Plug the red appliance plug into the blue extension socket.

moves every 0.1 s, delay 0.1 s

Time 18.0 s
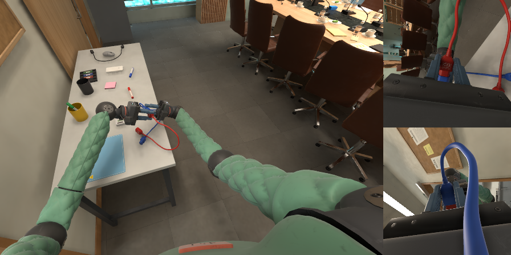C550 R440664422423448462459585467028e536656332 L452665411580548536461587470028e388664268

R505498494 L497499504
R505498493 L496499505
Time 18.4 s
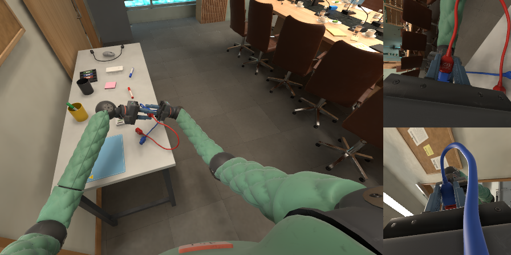C550 R440664421422449464459585467028e537658330 L451665411580548535461587470028e387663270

R505498492 L495498506
hold
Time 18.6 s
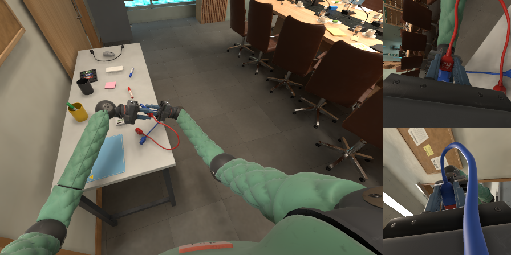C550 R441664421422449464459585467028e537658330 L451665412580548534461587470028e387663270

hold
L495499505
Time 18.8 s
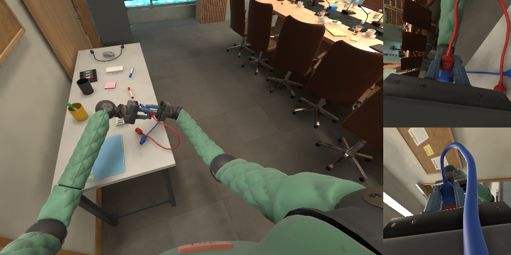C550 R441663421422449464459585467028e537658330 L451665412581548534461587470028e388663270

hold
hold
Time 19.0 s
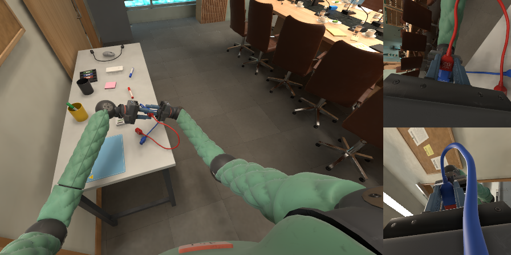C550 R441663421422449464459585467028e537658330 L451665412581548534461587470028e388663270

R503498495 L497498503
R502498497 L498498501
R501498498 L499499500
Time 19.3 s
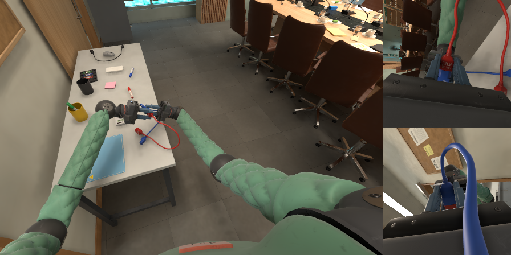C550 R440663421423448463459585467028e537658330 L451665412580549535461587470028e387663270

R501499500 L501499498
R500498501 L502498497
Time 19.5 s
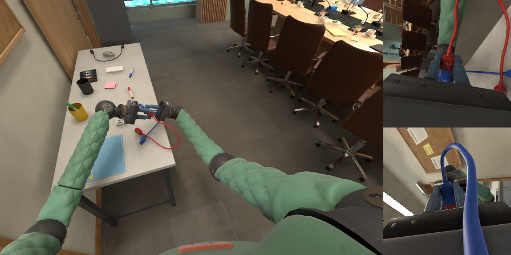C550 R440664420423448462459585467028e536657331 L451666412580549536461587469028e387663269

hold
R501498502
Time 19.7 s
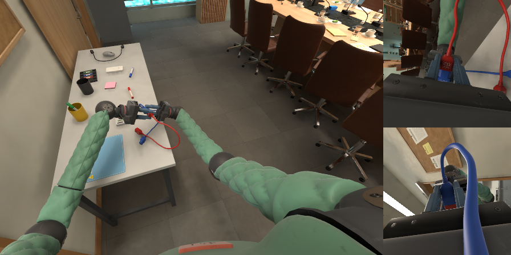C550 R440663420424448462459585467028e536657331 L451665412579549537461587469028e387663269

hold
hold
R502498500499501500523 L502498497
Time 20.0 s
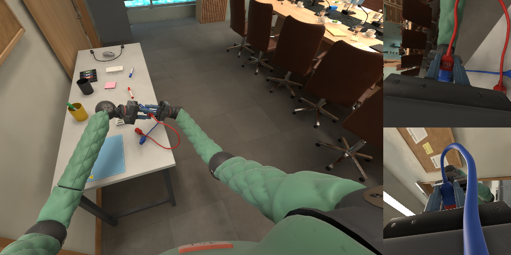C550 R440663421424448461459585467028e536657331 L451665412579549537461587469028e387663269

R503498499 L502498498
L501498499
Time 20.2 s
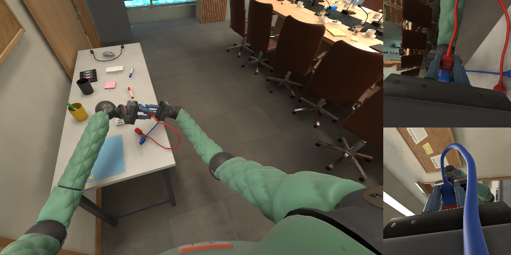C550 R440664420423448462459585467051e536657331 L451665412580548536461587470028e388663269

R503499499
R506501501
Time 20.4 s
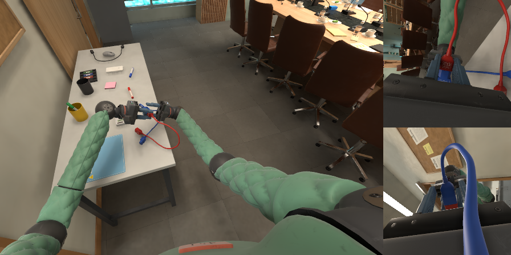C550 R440664421423448462459585467051e536658331 L451665412580548536461587470028e387663269

R510504504
R517509507
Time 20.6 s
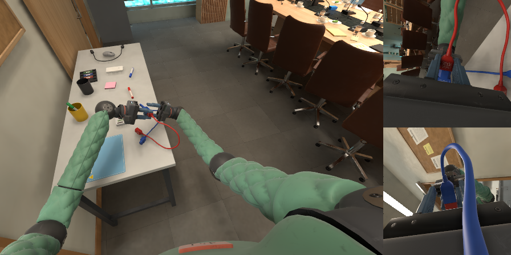C550 R442665422423448463459585467051e537657331 L451665412580548536461587470028e388663269

R525512510 L501498499500500501500
R533511513e504478528 L501499499498501503500
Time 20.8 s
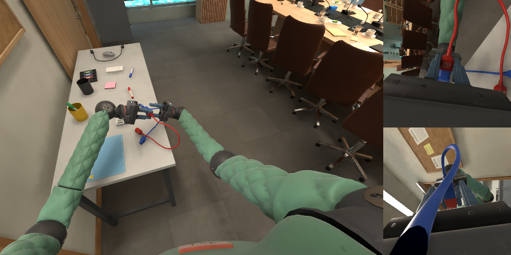C550 R447668424423448463459585466051e538655334 L451665412580549536461587470028e387663269

R538507516e506475530 L500499500495502506500
R541499518e508476528 L497498502492503511500
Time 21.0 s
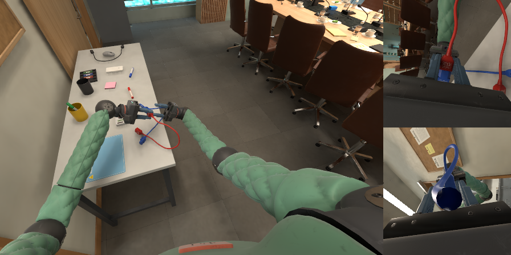C550 R454670428423448463459585466051e541653337 L450666412578553533457584468028e386662271

R539491517e509480524 L495499504490504514500
R532482513e509486518 L490503508488505517500
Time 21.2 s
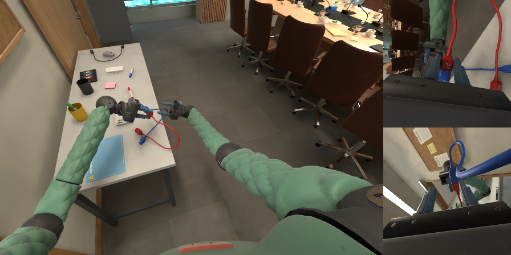C550 R463669431423448463459585466051e545651340 L449666413573562527448577463028e383657276

R522478509e507490513 L486509512486505520500
R513479504e503492510 L483514515486506521500
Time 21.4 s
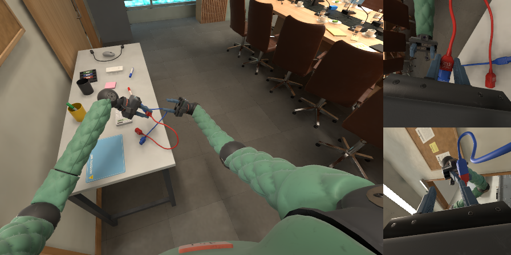C550 R467665434423448463459585466051e548652340 L446668416565574518437565458028e381651285

R507483502e499491510 L481521517486506522500
R503490499e495491510 L480528517487506522500
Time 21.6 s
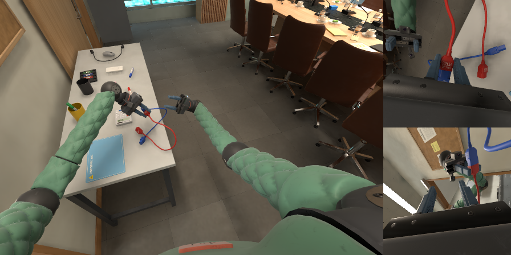C550 R469661435423448463459585467051e550652339 L442673419553584507426550455028e381644294

Re492490511 L480532517488505523500
L482537514488505523500
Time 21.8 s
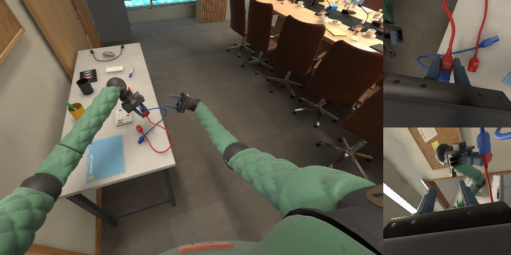C550 R469661434423448463459585466051e550653339 L438680423540592497418534455028e383638302

L486538511489506523500
R501498498 L491538505491505519500
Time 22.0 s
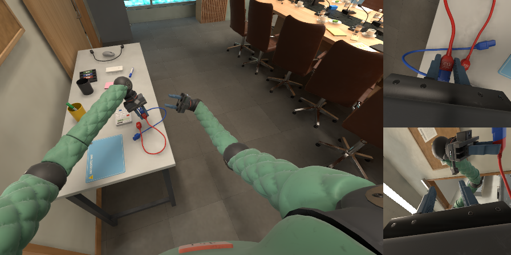C550 R469661434423448463459585466051e551653338 L435689426524596487412516456028e388633309

L495537501494505515500
L498533499497503508500
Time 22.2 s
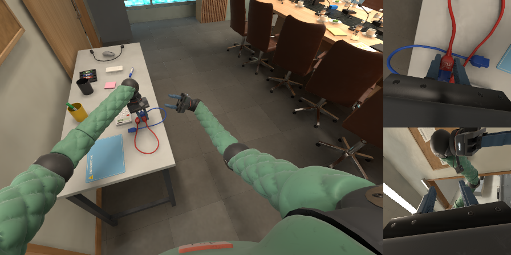C550 R469661434423448463459585466051e550653338 L433697426513597481409504458028e392631313

L500525499
L500518498
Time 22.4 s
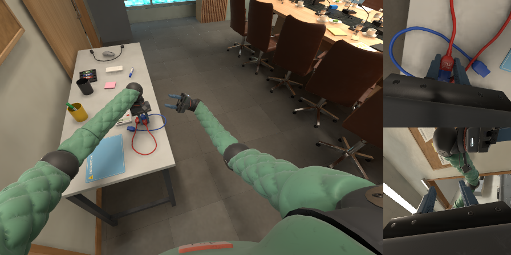C550 R469661434423448463459585466051e550653338 L433703426510598480409502459028e395631314

L500511498
L500506499
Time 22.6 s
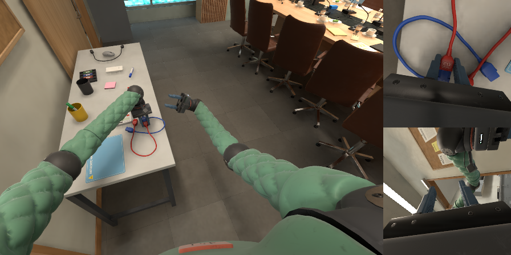C550 R469661434423448463459585466051e550653338 L433706426510598481409502459028e396632314

hold
hold
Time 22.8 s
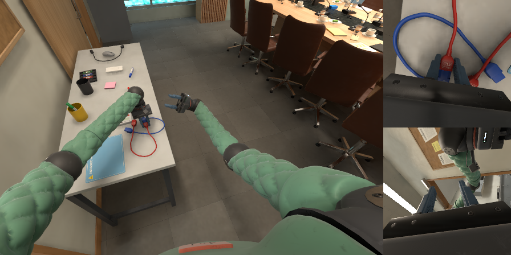C550 R469661434423448463459585466051e550653338 L433706426510598481409502459028e396632314

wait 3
L499499498
hold
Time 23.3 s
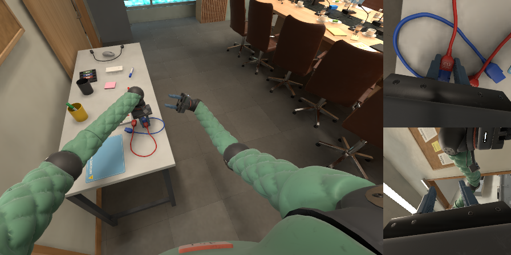C550 R469661434423448463459585466051e550653338 L433706426510598481409502459028e396632314

L499499498
hold
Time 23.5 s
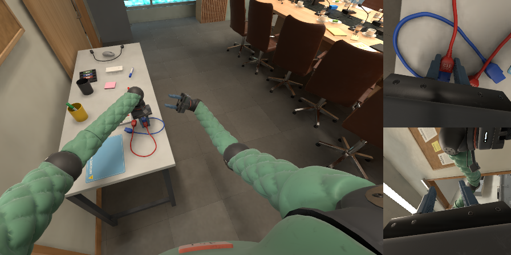C550 R469661434423448463459585466051e550653338 L433707426510598481409502459028e396632314

hold
hold
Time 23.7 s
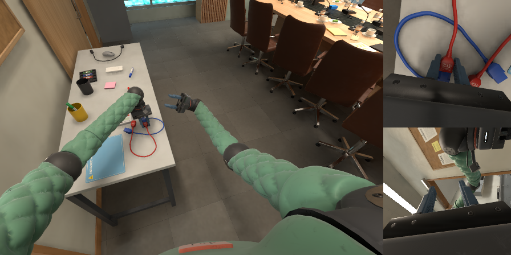C550 R469661434423448463459585466051e550653338 L433707426510598481409502459028e396632314

L500498499500500500523
hold
hold
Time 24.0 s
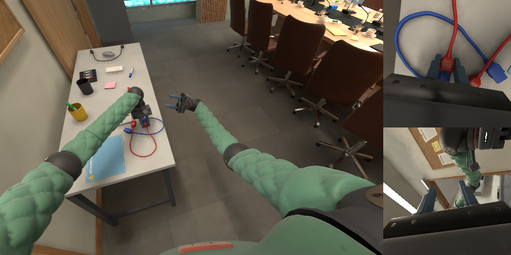C550 R469661434423448463459585466051e550653338 L433707426510598481409502459030e396632314

hold
hold
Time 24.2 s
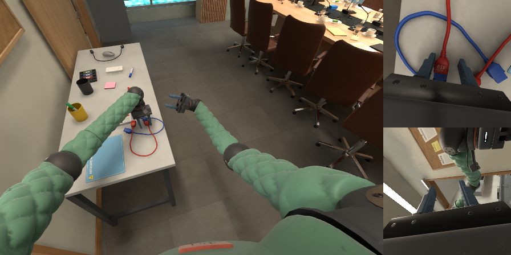C550 R469661434423448463459585466051e550653338 L433707426510598481409502459051e396632314

hold
L500498498
L500496498
L500492498
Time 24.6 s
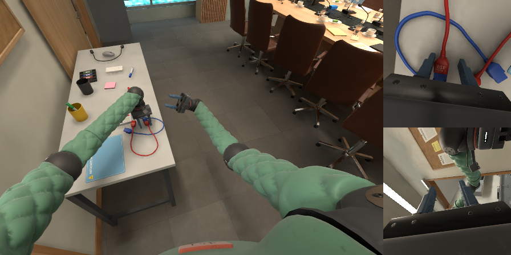C550 R469661434423448463459585466051e550653338 L433706426510598481409502459051e396632314

L500484499
L500475499
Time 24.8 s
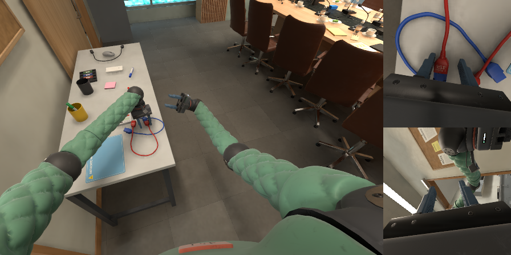C550 R469661434423448463459585466051e550653338 L433705426510598481409502459051e395632314

L500461499
L500453499
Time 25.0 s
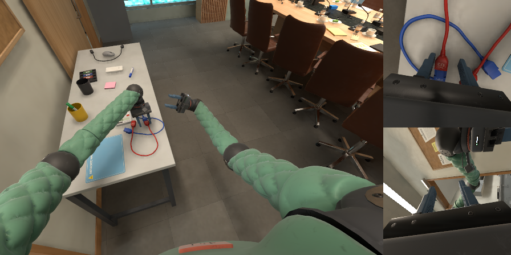C550 R469661434423448463459585466051e550653338 L433699426510598481409502459051e392631314

L500453499
L500461498
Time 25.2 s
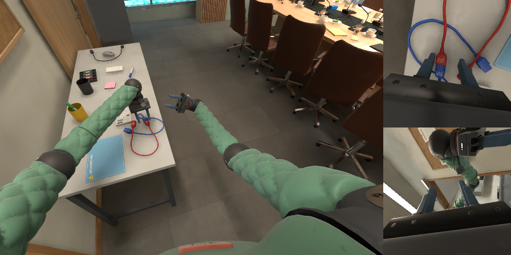C550 R469661434423448463459585466051e550653338 L433689426510598481409502459051e390628314

L501471499500500500500
L501480499
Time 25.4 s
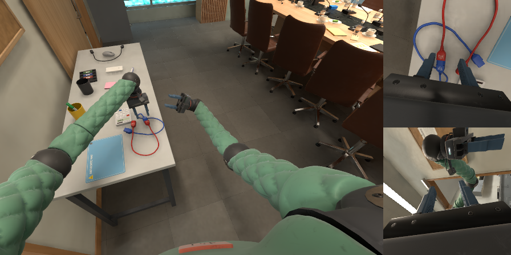C550 R469661434423448463459585466051e550653338 L433681426510598481409502459051e388627314

L500489499
L500495499
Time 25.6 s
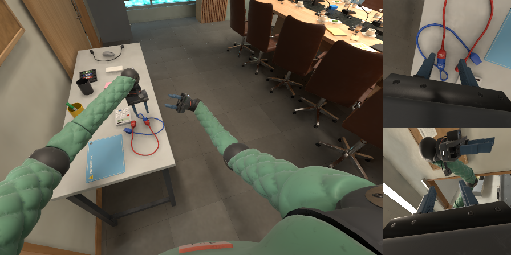C550 R469661434423448463459585466051e550653338 L433678426510598482409502459051e388626315

hold
hold
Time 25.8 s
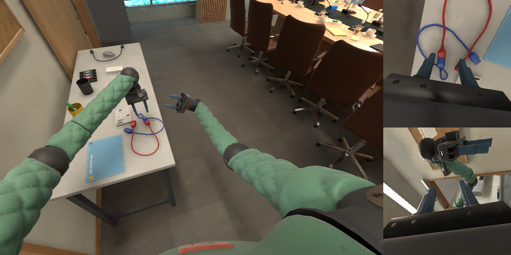C550 R469661434423448463459585466051e550653338 L433678426510598481409502459051e388626315

hold
hold
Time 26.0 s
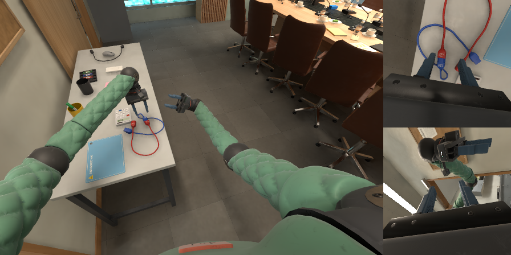C550 R469661434423448463459585466051e550653338 L433678426510598481409502459051e388626315

hold
hold
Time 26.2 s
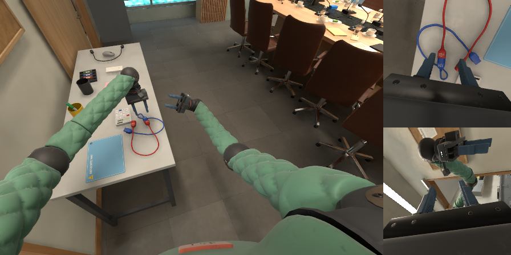C550 R469661434423448463459585466051e550653338 L433678426510598481409502459051e388626315

hold
hold
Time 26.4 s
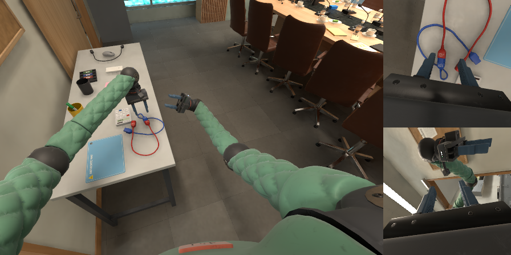C550 R469661434423448463459585466051e550653338 L433678426510598481409502459051e388626315

hold
hold
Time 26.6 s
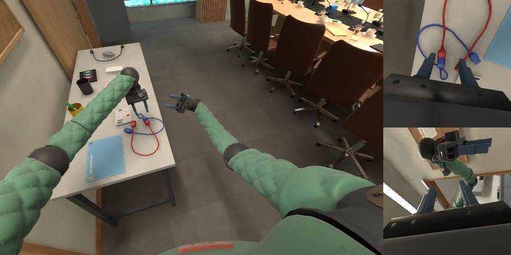C550 R469661434423448463459585466051e550653338 L433678426510598481409502459051e388626315

done
